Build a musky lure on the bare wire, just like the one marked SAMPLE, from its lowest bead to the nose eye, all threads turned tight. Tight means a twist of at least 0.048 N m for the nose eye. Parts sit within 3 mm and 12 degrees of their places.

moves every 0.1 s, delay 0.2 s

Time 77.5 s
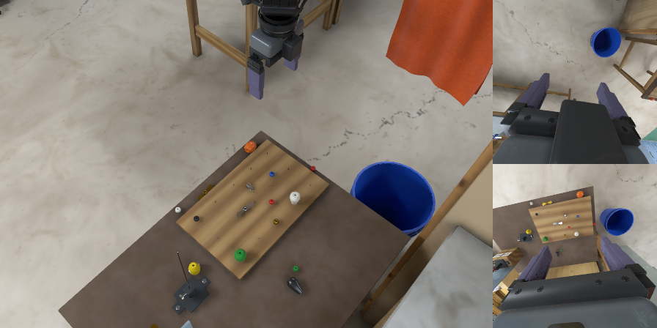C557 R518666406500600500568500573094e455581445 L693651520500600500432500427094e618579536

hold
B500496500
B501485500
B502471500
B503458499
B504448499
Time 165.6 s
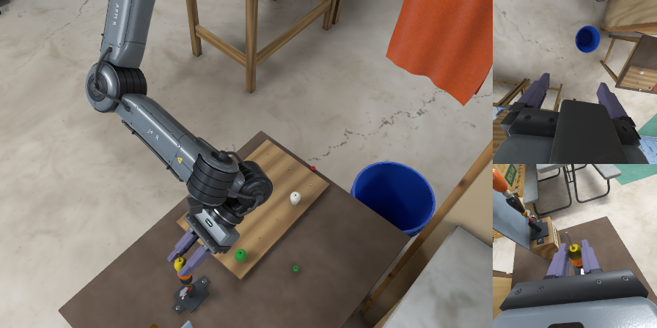C557 R470713328436557448437500578029e440668405 L663616481500600500431500427094e588544497

hold
hold
R507498505
R515497512500499500484e502506506
R524498519501495499500e500506509
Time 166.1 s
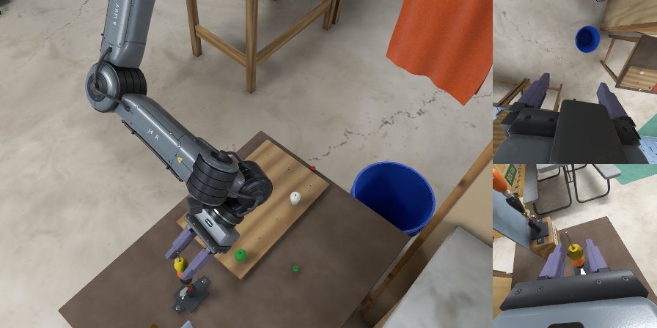C557 R471712328436557448437499578042e440668405 L663616481500600500431500427094e588544497

R528500523502488499500e498506510
R531506524502477499500e486497504
R531512524503469499500
R524511520503473499500
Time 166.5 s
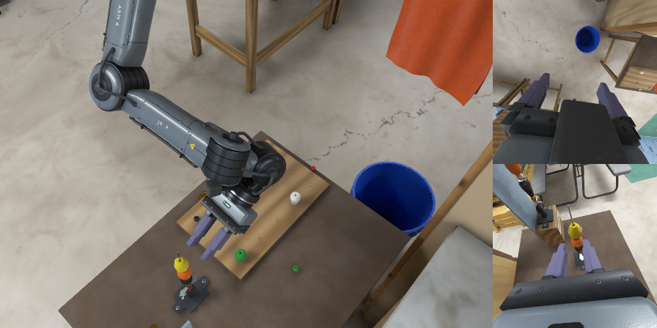C557 R482712337445559441427499568026e440671408 L663616481500600500431500427094e588544497

R517508514503480499500
R516507511503483499500
R516507512502483499500
R514506511502485499500
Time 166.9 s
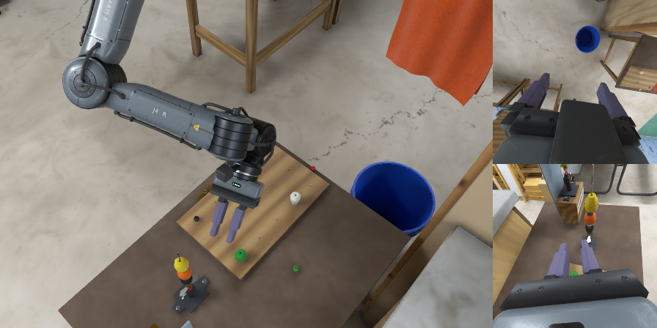C557 R492717345471562427407498536026e432662403 L663616481500600500431500427094e588544497

R510505509502488500500
R509505508502490500500
R508505508502490500500
R508505508502490500500e506465478
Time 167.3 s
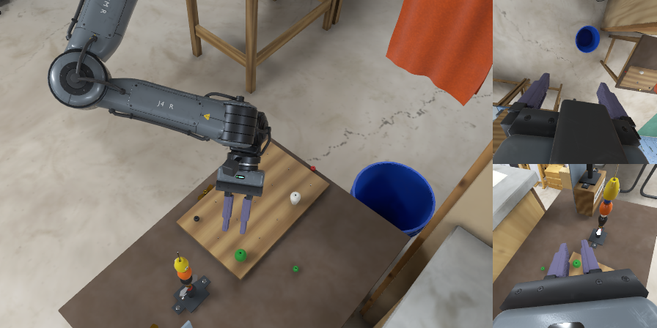C557 R498719350487563424401498515026e432647389 L663616481500600500431500427094e588544497

R507505508502490500500e505468484
R507505510502490500500e507471486
R508505509502490500500e510474487
R509505510502489500500e513475488
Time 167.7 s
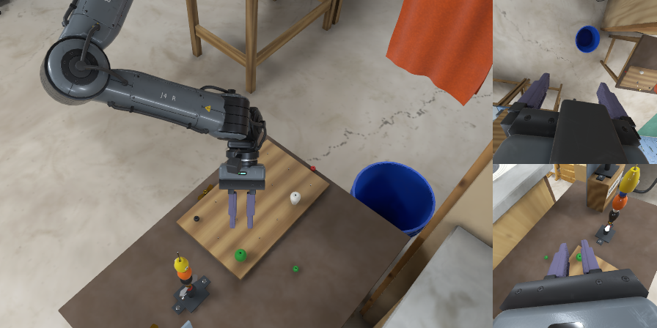C557 R502721353499565424400498500026e436633380 L663616481500600500431500427094e588544497

R510505511502487500500e515477490
R511506511502487500500e517480490
R510506511502487500500e519485492
R510505511501487501500e516489494
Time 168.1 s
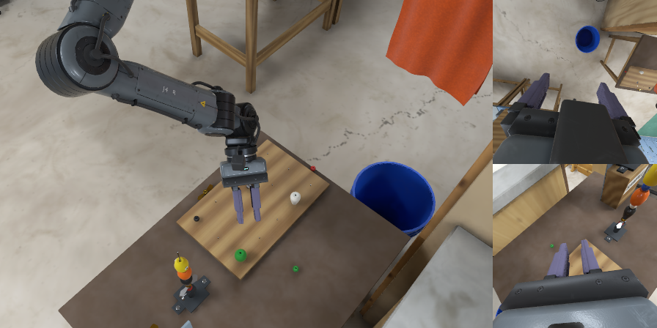C557 R506723358512567427402498482026e441622375 L663616481500600500431500427094e588544497

R512506514502485501500e507498498
R519509520503479501500e501507501
R522511525502473501500e497512503
R526513529503469502500e493512504
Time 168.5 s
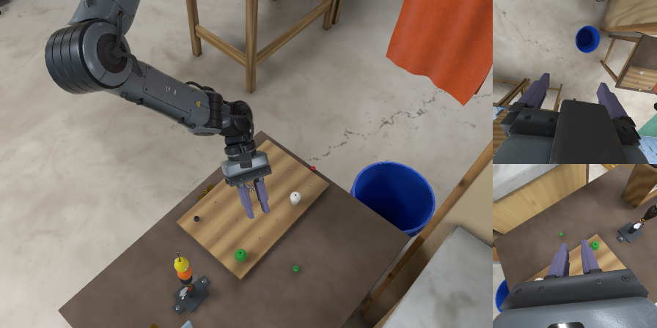C557 R512726364528569433408498460026e447618372 L663616481500600500431500427094e588544497

R529514533503465502500e488513506
R530515535503463502500e487514507
R528515536503462503500e490512506
R528515536502462504500e495513505
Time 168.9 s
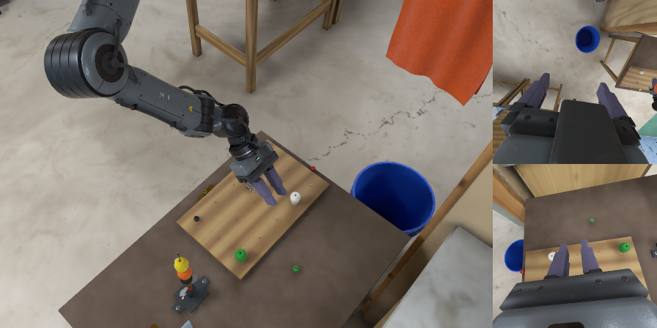C557 R524731377553573457439498421026e445623374 L663616481500600500431500427094e588544497

R527515537502463505500e507511501
R525516537502463505500e517510499
R525515536501463505500e527509497
R523515536500463505500
